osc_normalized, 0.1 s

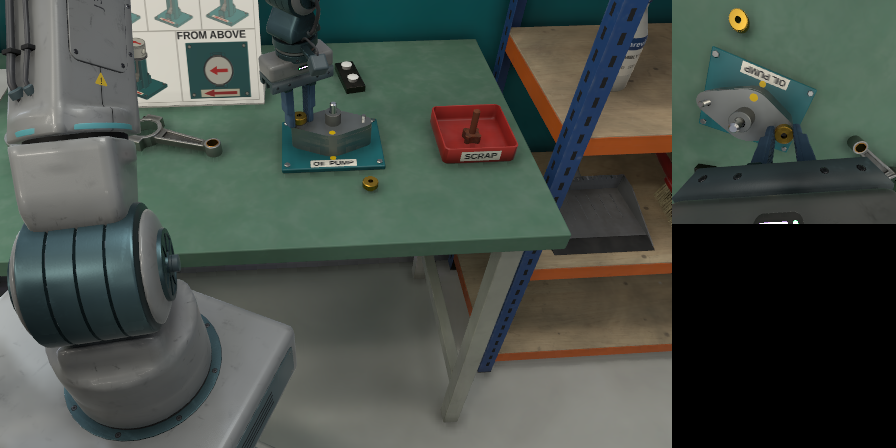R 564 54 69, 0 0 -100, -80 60 0, 25. Base. Camera -134 -303 625, 64 26 -73, 38 -92 0

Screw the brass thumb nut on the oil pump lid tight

[0.000, 0.000, 0.000, -0.002, -0.008, -0.329, 1.00, 0.000, 0.000, 0.000]
